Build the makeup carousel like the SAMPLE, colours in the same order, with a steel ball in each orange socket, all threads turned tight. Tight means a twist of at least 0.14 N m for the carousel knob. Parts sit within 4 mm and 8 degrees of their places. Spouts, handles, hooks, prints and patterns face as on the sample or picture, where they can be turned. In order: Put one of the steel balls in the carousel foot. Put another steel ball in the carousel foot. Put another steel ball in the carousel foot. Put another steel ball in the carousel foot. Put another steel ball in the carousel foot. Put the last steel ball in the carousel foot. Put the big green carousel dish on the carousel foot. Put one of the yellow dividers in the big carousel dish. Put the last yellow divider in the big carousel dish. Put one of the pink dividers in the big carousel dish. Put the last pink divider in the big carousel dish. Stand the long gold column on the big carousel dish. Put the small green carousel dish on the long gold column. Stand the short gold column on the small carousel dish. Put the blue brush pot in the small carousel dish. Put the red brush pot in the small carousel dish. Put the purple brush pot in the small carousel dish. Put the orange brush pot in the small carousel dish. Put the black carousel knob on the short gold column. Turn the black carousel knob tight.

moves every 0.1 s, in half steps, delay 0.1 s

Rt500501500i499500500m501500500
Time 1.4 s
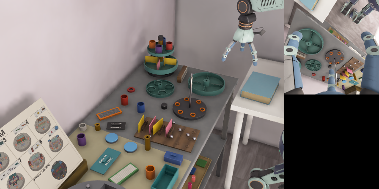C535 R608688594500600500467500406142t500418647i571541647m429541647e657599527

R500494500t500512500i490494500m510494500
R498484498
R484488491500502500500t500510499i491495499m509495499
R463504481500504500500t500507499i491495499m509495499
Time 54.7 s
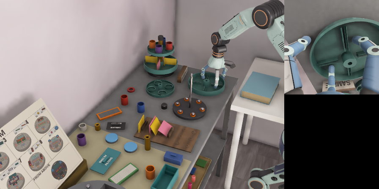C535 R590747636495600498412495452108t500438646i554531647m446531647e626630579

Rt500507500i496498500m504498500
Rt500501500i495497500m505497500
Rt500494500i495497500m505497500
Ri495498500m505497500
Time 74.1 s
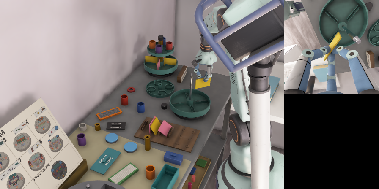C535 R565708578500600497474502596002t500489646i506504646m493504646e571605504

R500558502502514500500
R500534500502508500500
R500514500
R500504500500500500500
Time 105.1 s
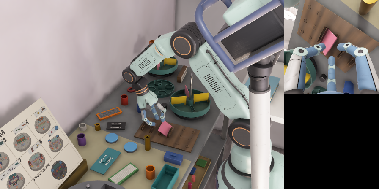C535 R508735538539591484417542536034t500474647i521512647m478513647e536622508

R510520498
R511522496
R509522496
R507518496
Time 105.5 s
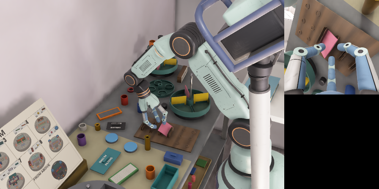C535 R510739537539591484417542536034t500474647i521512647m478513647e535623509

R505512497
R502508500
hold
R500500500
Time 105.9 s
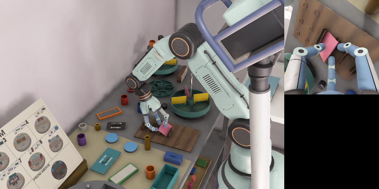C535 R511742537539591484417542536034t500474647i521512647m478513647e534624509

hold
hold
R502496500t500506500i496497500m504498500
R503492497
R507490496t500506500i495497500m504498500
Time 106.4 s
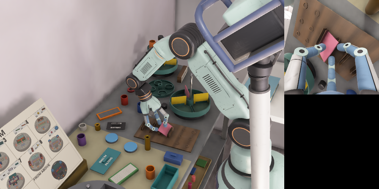C535 R511742537539591484417542536030t500477647i520511647m480512647e535624509

R509490496t500506500i495497500m504497500
R511490496t500506500i495497500m504497500
R513492493t500506500i495497500m504497500
R511496496t500506500i495497500m505498500
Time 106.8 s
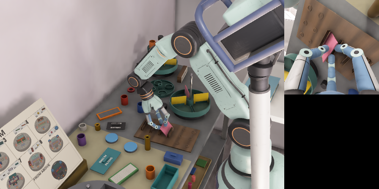C535 R513740536539591484417542536017t500485647i514508647m484509647e537622508

R511500496t500506500i495497500m505498500
R509502496t500506500i495497500m505498500
R507500496t500500499i494497499m505497500
Ri494496499m505496500
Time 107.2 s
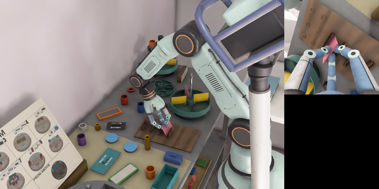C535 R515739535539591484417542536007t500490648i510507648m489507647e538620507

R502502500t500504499i497497499m501498499
Rt500509497i496496497m503497497
Rt500512495i493494494m507495494
Rt500512494i491491493m510492494
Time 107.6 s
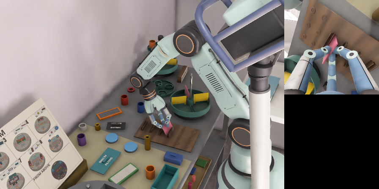C535 R516739535539591484417542536004t500490647i507506647m492506647e538620507

Rm509492494
hold
R497492503
R493482504
R493470506i490492493m509493494
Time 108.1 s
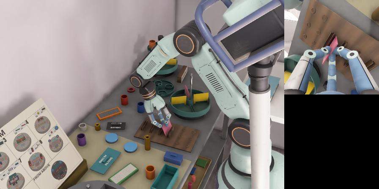C535 R515738535539591484417542536002t500491647i506506647m493506646e538620507

R497460505
R501460504498498502500
R505462505499496504500
R524460515500488510500
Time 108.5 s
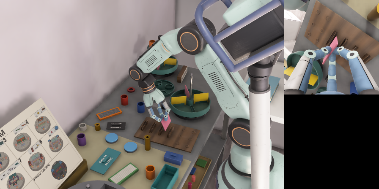C535 R515730536538591484416541534002t500491647i506506646m493506646e541617505

R542458526499480516500
R559466536499474523500
R568480543501472522500
R573488546503470522500
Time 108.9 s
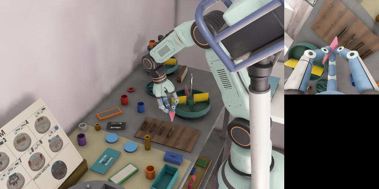C535 R525723543527596488406529520002t500491647i506506646m493506646e552610501

R573494546503470524500
R573496544505470522500
R573498546507470521500
R564498540508474517500
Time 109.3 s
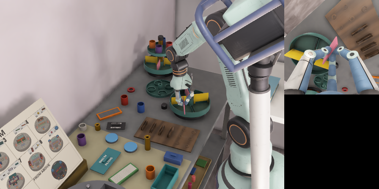C535 R540722553511599495401511499002t500491647i506506646m493506646e562605497

R554498533507478513500
R540500524504484509500
R526500517503490505500
R512500510
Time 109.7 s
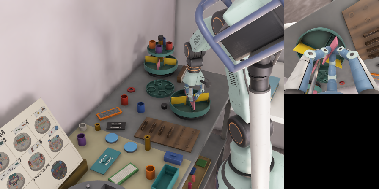C535 R551721560502600499401502485002t500491647i506506646m493506646e567603497

hold
R500500500
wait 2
R500504500
R500508500502500498500
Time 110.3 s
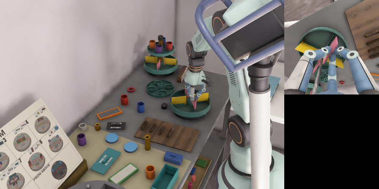C535 R551721561502600500401502483002t500491647i506506646m493506646e567603497

R498516500503500497500
R498522500503500497500
R500526500502500498500
R500528500
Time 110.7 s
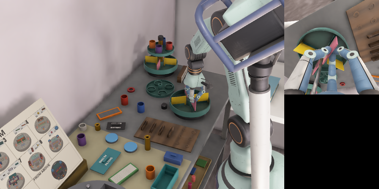C535 R551725561503600502401504483002t500491647i506506646m493506646e567604498

R500526500i491491493m508492494
R500520500
R500512500
R500508500
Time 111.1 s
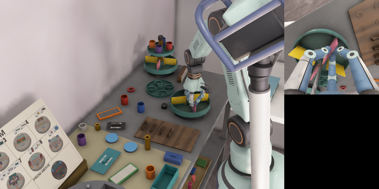C535 R551730561504600502401504483002t500491647i506506646m493506646e565605502

hold
R500502500
hold
hold
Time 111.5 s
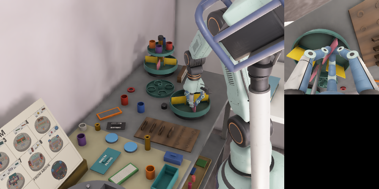C535 R551731561504600502401504483002t500491647i506506646m493506646e565606503

hold
Rt500506497i495495497m505496497
Rt500501500i500499500m501500500
Rt500498500i502501500m498501500
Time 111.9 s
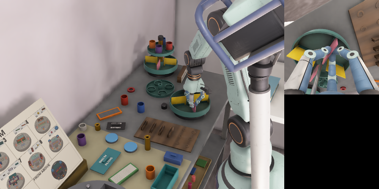C535 R551731561504600502401504483002t500491647i506506646m493506646e565606503

Rt500496500i503502500m496502500
Rt500490499i508504500m491504500
R500500500t500478498i521510499m479510500
Rt500481499i519509500m483508500
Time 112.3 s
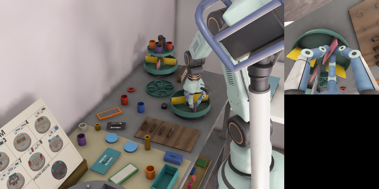C535 R551731561504600502401504483015t500483647i511509646m487509646e565606503

Rt500488500i514506500m488506500
hold
hold
hold
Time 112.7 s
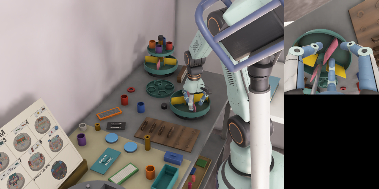C535 R551731561504600502401504483049t500467647i528516646m473516646e565606503

R498498500
R498490498
R498480498
R498472498
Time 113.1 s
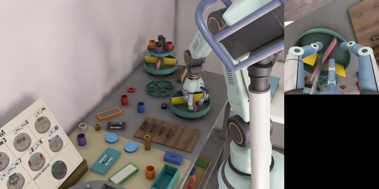C535 R551730561504600502401504484049t500467647i528517646m472517646e565605502

R500470500
R492474493
R475480477
R452488459
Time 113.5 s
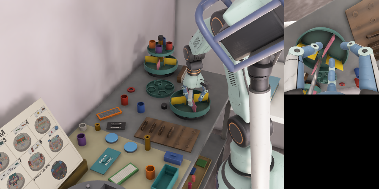C535 R549724560504600502401504484049t500467647i528517646m472517646e566604498

R436500442498500502500
R426508432
R424510430498498502500
R424510430
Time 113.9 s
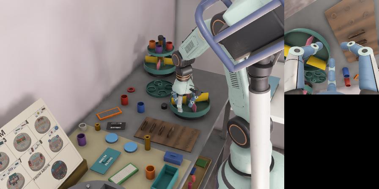C535 R535724547503600502401503483049t500467647i528517646m472517646e566602491

R424510430498500502500
R422512431
R421512429497500505500
R421510429497498505500
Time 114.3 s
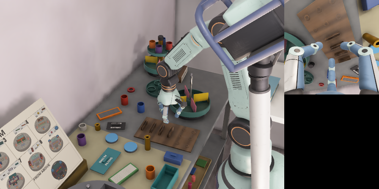C535 R519726531502600502402503483049t500467647i528517646m472517646e563602488

R424510430
R427510434
R436510442498500502500
R452508457
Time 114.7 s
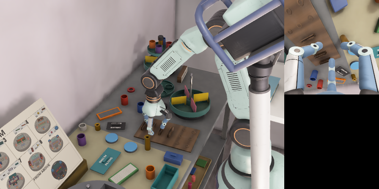C535 R503728516501600501402501482049t500467647i528517646m472517646e558604487

R467506470
R482502483498500502500
R492500493
R498500498
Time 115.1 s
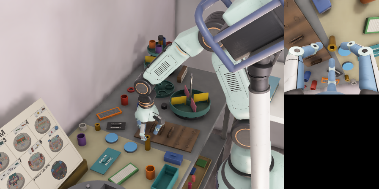C535 R497729510500600501402500482049t500467647i528517646m472517646e554605487

hold
hold
R500510502t500505500i496498500m503498500
R500520502
R500524500t500505500i496497500
